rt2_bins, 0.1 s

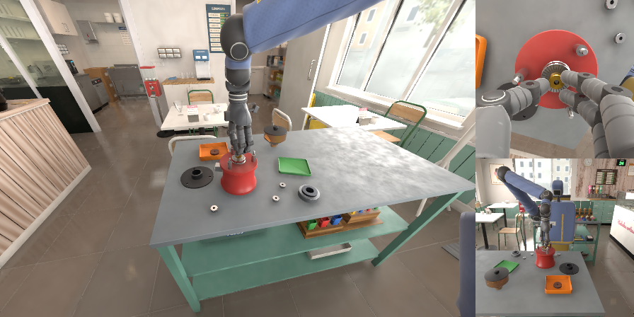R 669 -80 1017, 0 0 -100, -92 -38 0, 14, tips 0 -19 177, 15 17 178, -15 18 178. Camera 143 -15 1336, 82 -10 -57, -12 -99 0

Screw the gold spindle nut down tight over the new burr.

0 128 128 127 128 129 165 232 128 128 128 128 128 128 128 128 128
